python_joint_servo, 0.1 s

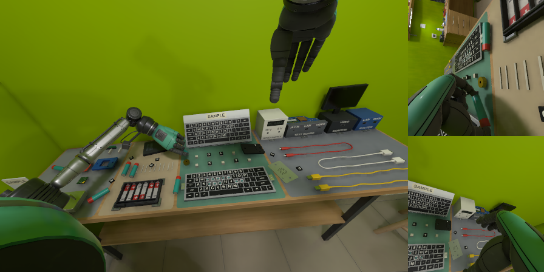R joints 127 15 -80 92 -100 98 -105, 494 51 338, 0 0 -100, 100 0 0, 96, tips 15 -12 123, 21 106 124, 4 106 125, -13 107 122, -28 104 102. L joints 25 60 -4 87 107 -83 -121, 517 371 34, 55 -18 -82, 33 94 1, 40, tips 15 -8 125, 15 -83 126, 6 -44 69, -10 -40 61, -21 -40 55. Torso joints 189. Base. Camera 167 42 448, 69 41 -60, 45 -89 -9
right.servo_j([2.225, 0.271, -1.392, 1.605, -1.749, 1.703, -1.835])
right.gripper.move(0.096)
right.move_thumb(0.015, -0.012, 0.123)
right.move_index(0.021, 0.106, 0.124)
right.move_middle(0.004, 0.106, 0.125)
right.move_ring(-0.013, 0.107, 0.122)
right.move_little(-0.028, 0.104, 0.102)
left.servo_j([0.442, 1.050, -0.076, 1.519, 1.859, -1.441, -2.119])
left.gripper.move(0.040)
left.move_thumb(0.015, -0.008, 0.125)
left.move_index(0.015, -0.083, 0.126)
left.move_middle(0.006, -0.044, 0.069)
left.move_ring(-0.010, -0.040, 0.061)
left.move_little(-0.021, -0.040, 0.055)
torso.move(0.189)
base.move(0.000, 0.000, 0.000)

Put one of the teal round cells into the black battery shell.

left.servo_j([0.331, 1.101, 0.000, 1.630, 1.840, -1.328, -1.939])
left.gripper.move(0.026)
left.move_thumb(0.016, -0.023, 0.124)
left.move_index(0.016, -0.069, 0.125)
left.move_middle(0.006, -0.044, 0.067)
left.move_ring(-0.010, -0.040, 0.059)
left.move_little(-0.021, -0.039, 0.053)
